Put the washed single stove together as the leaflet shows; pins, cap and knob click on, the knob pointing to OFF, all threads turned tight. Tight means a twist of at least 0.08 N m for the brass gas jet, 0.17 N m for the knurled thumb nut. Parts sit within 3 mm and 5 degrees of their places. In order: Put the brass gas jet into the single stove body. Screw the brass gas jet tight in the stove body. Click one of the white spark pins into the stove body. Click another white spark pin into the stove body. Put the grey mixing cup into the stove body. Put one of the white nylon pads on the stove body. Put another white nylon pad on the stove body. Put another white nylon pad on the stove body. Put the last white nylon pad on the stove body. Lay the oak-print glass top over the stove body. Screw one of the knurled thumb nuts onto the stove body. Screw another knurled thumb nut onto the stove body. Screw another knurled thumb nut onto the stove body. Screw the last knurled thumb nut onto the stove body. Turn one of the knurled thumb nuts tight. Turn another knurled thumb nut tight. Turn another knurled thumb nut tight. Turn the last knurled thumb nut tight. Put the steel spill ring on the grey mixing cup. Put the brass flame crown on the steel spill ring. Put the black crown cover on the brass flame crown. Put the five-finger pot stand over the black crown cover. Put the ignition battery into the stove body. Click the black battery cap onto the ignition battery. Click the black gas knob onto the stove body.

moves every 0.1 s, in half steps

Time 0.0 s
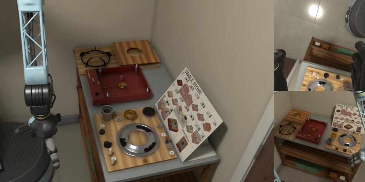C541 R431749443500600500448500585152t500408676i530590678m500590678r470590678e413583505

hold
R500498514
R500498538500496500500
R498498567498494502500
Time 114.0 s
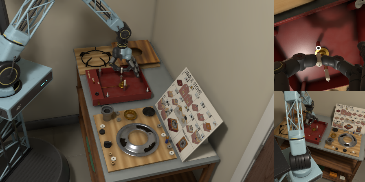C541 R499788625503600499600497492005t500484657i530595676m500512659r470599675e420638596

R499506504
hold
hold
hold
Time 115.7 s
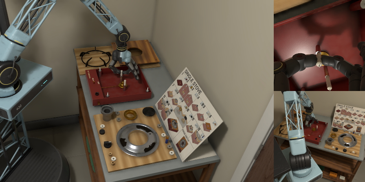C541 R499793625505600499600495491005t500484657i530595676m500512659r470599675e420640599

R500506500
R500512500
R500516498
R500518498
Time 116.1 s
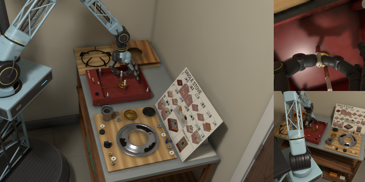C541 R499795625505600499600495491005t500484656i530595676m500512659r470599675e421641599

R500522500
R500520500
R500522500
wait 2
R500508500
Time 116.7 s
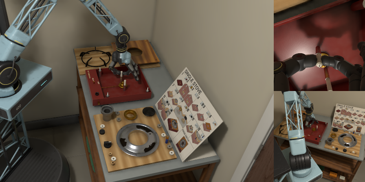C541 R499795625505600499599495491006t500484656i530595676m500513659r470599675e421641599

R500498500t500513493m500477486
Rt500505498m500491496
R498498498t500500499m500499500
Rt500499500m500500499
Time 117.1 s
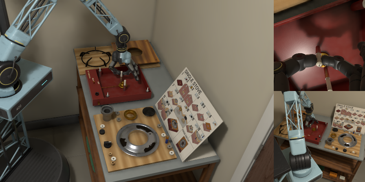C541 R499795625505600499600495491007t500483657i530595676m500513660r470599675e421641599

R500500500t500499499m500500499
R500500500t500499499m500500499
Rt500497499m500502499
Rt500496499
Rt500497500m500502500
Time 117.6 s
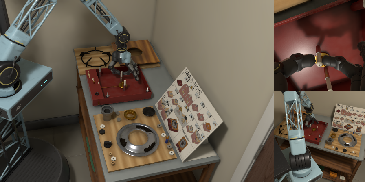C541 R499795625505600499600495491014t500479656i530595676m500516659r470599675e421641599

Rt500499500m500501500
R500496500t500501501i500515492m500503501r500512492
R500474500t500500502i500519489r500519488
R500450498t500499502i500519489m500503501r500519487
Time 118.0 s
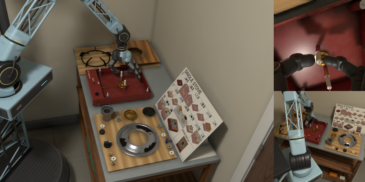C541 R499791625505600499600495492017t500479657i530609669m500518659r470613666e420640599

R494440489t500495501i500515489m500506500r500514490
R491448479t500492501i500511491m500509501
R482468462498500502500t500489500i500508493m500511500
R476488447t500488501m500511500r500505496
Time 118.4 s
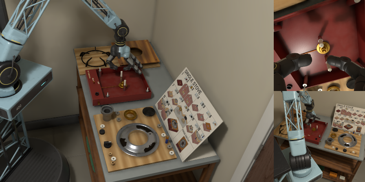C541 R496782619505600498600495492035t500470657i530623658m500528660r470621661e415633593

R474498439t500488505m500511505r500505496
R474500437500502502500t500488511m500512511
R474500437t500489514m500512515
R476500437t500489513m500511512
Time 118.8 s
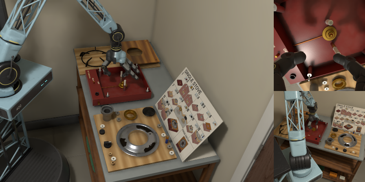C541 R490782605504600499599496491065t500456669i530624657m500544673r470623658e413627585

R476498437t500490508m500510507
R478500437500500502500t500492504m500507503
R482500436t500495501
R484500436
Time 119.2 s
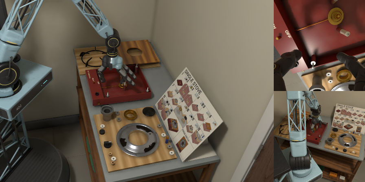C541 R486782591503600499600497491083t500446676i530624657m500552678r470623658e412623577

R484500434t500499500e496488476
R486500433498502502500
R488500435
R491500433500500502500
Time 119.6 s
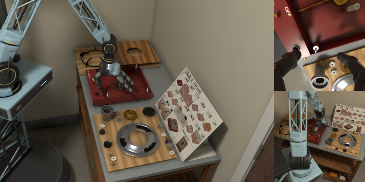C541 R483782577502600499599498490084t500445676i530624657m500552678r470623658e412620571

R493498432
R493500432
R496500434498500502500
R498500434
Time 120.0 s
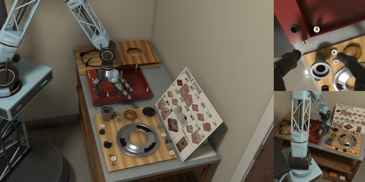C541 R482782562501600499600499490084t500445676i530624657m500552678r470623658e413619563

R500500435
R500500437500502502500
R502500445
R503500453
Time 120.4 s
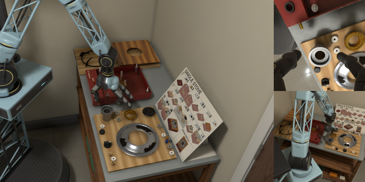C541 R482782550500600500599500490084t500445676i530624657m500552678r470623658e415618557

R502500461
R501500467
R501500482
hold
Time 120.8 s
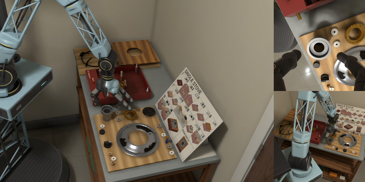C541 R483782544500600500599500490084t500445676i530624657m500552678r470623658e416618554

hold
hold
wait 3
R498502500
hold
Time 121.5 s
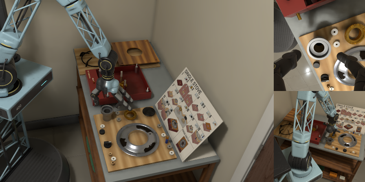C541 R482782544500600499599500489084t500445676i530624657m500552678r470623658e416618554

R500500500
hold
hold
R500524500
R502546500
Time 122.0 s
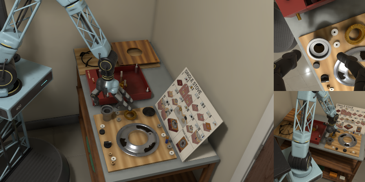C541 R482784544500600499599500489084t500445676i530624657m500553678r470623658e418619554

R504550497500500502500e541526506
R502540498e535522505
R498522500e518512501
Re504502499
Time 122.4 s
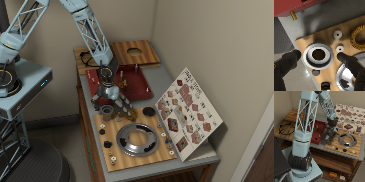C541 R483793544499600499599501490084t500445676i530624657m500553678r470623658e425624555

hold
Rt500501500m500498500
Rt500505500m500495500
hold
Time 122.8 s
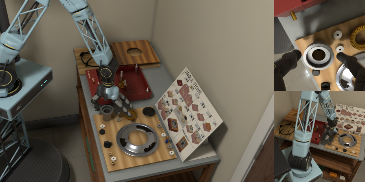C541 R483793544499600500599501490082t500446676i530624657m500551678r470623658e425624555

Rt500505500m500495499
Rt500505498m500495496
Rt500505496m500495495
Rt500505494m500495492
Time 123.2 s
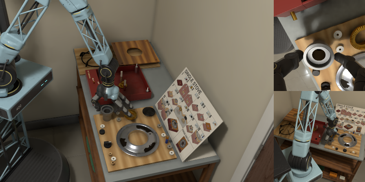C541 R483793544499600500599501489068t500452675i530624657m500544675r470623658e425624555

Rt500502497m500495492
Rt500503501m500496501r500501499
Rt500508501i500494505m500489502r500498502
Rt500514500i500493506m500482501r500494505
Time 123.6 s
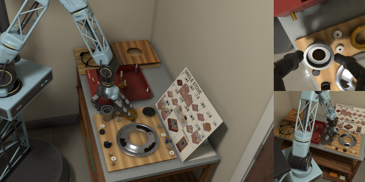C541 R483792544499600500599501489066t500453673i530623658m500542672r470622659e425623555

Rt500515498i500492506m500480497r500491507
R500500500t500515497i500492506m500481495r500491507
R500490500i500492506r500494504
R500474500i500492505r500497502
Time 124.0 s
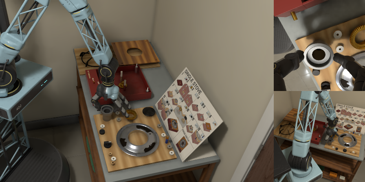C541 R483792544499600500599501489064t500454673i530613666m500541673r470609669e424623555

R500460500i500492505
R500456500i500492505
R500470500i500492505
Ri500492504
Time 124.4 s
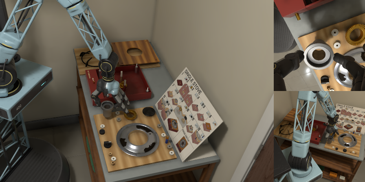C541 R483784544500600500599500489064t500454673i530603672m500541673r470606672e418619554

hold
Ri500495502r500502499
R500494500i500496502
R500474498
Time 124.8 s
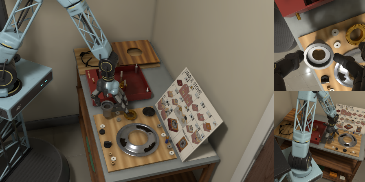C541 R483784544499600500599501489064t500454673i530596675m500541673r470607671e418619554

R500450500
R501422508
R506412523
R518438560
